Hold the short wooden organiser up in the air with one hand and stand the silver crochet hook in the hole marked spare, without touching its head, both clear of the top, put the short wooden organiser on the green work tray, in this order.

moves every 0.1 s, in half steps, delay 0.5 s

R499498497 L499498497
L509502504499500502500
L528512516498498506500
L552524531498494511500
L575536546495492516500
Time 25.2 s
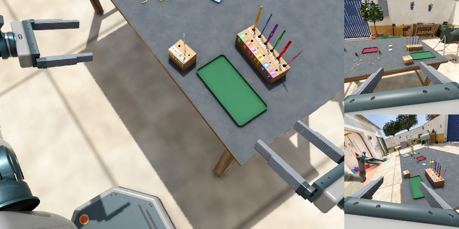C571 R554656290443530577580542542128e559680174 L432665365584543533542487410128e333705318

L592544552494490520500
L604550553493488522500
L612556548494488525500e536398611
L616560542493486526500e543378618
L612558529493488526500e550360618
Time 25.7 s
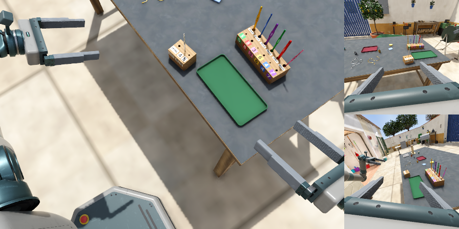C571 R554656290444530577580542542128e559680174 L438669369581548534545487411128e335702324

L603556517492488523500e553346610
L593550507493488522500e555324602
L573540502495490518500
L550530499496492514500
L535520497498494511500
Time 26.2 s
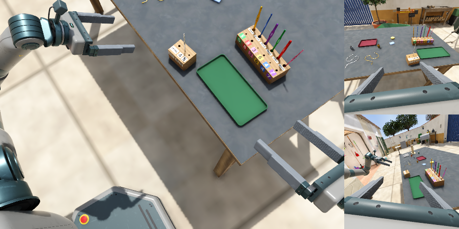C571 R554656290444530577580542542128e559680174 L463681378568563537554491416128e342682345

L527518496497496508500e545292529
L523516494497496508500e561294520
L525518490496496507500e572326513
L529518488496498507500e582354510
L539520484496496509500
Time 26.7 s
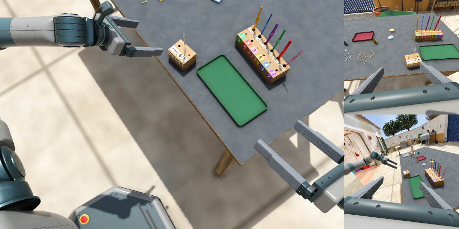C571 R554656290443530577580542542128e559680174 L475688379559571538559494420128e351649361

L550528478496496514500
L563536469494494517500
L563538465494494517500
L556534465494494513500
L536522473496496509500
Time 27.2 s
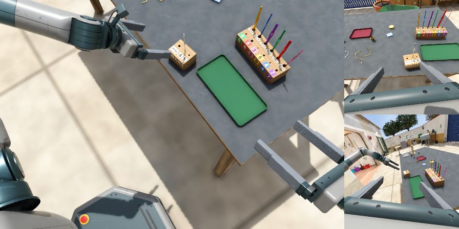C571 R554656290443530577580542542128e559680174 L480692378554575539562496422128e364615364

hold
hold
hold
hold
hold
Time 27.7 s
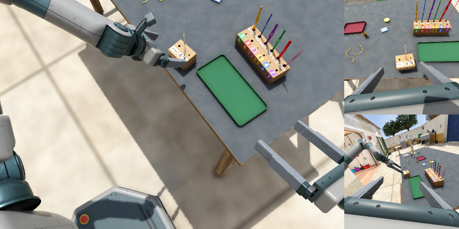C571 R555656290443530577580543542128e559680174 L492699373544581538566500425128e390601365

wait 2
L498496496
hold
L498496496
L498496496
hold
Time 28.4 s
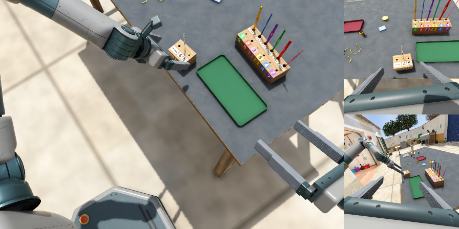C571 R554656290443530577580542542128e559680174 L492699372543582538566500425128e392600365

hold
L483488482
L470480469
L470480466
L483490475501498498500
L509512497502498497500
L530534517503498495500
L541550529504500493500
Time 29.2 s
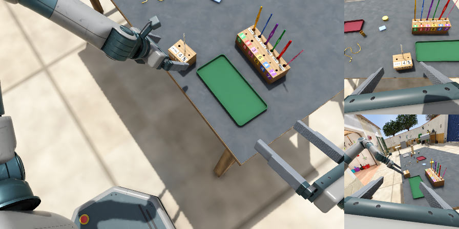C571 R554656290443530577580542542128e559680174 L490698370543582538566500425128e390600365

L542556534507500493488
L539558535507500493500
L539556532507500493476
L535552530505500492500
L531544525505500492500
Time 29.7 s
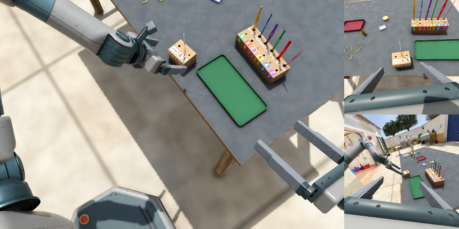C571 R554656290443530577580542542128e559680174 L492701370544581539567500425128e392603366

L520530517
hold
hold
L499498497500500500460
L499498497502500501460
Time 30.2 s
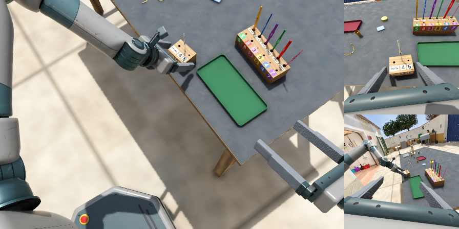C571 R554656290443530577580542542128e559680174 L500713377548576543567500426104e401611369

L501498498502500501460e513494499
L501498498502500501460e513494499
L501498498500500500490e510496499
L500498500500500500490e507498500
L498498499500500500490e507500500
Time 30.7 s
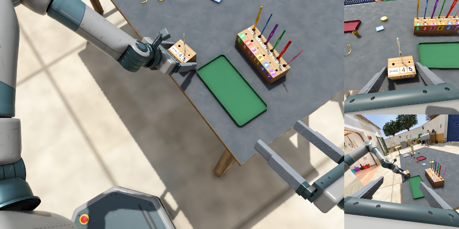C571 R554656290443530577580542542128e559680174 L501714378549576543567499426080e402613369

Le507500500
hold
hold
hold
hold
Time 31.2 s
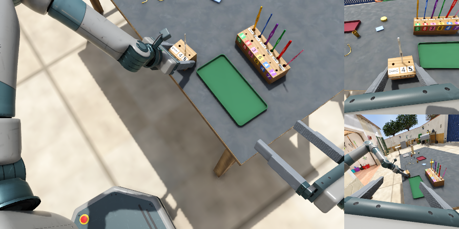C571 R554656290443530577580542542128e559680174 L501714378549576543567499425080e402613369

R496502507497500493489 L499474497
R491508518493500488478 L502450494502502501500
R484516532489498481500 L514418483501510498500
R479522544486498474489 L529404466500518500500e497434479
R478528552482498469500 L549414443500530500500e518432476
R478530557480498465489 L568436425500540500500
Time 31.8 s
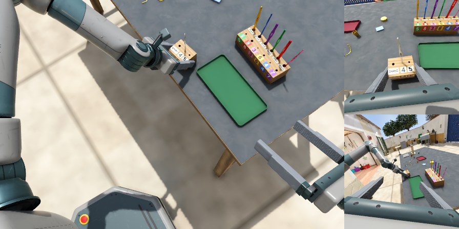C571 R554656290443530577580542542126e559680174 L501714378549576543567499425080e402612369

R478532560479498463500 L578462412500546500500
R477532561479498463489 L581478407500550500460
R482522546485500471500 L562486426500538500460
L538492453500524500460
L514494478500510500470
